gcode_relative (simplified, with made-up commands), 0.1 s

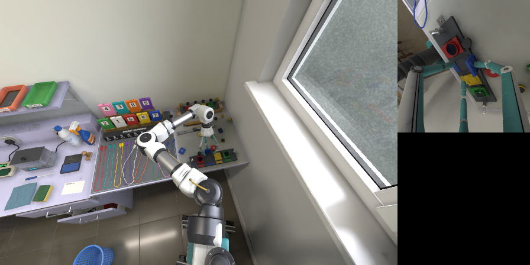R 64 -545 68, -14 39 -91, -67 -71 -21, 59, tips 0 -36 199, 31 18 200, -31 18 200. Base. Head -84 56. Camera 82 -81 996, 6 -55 -83, -99 -11 0

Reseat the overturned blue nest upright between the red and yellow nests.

G91 G1 X-1.1 Y3.0 Z0.3 A0.0 B0.0 C0.0 S59.2
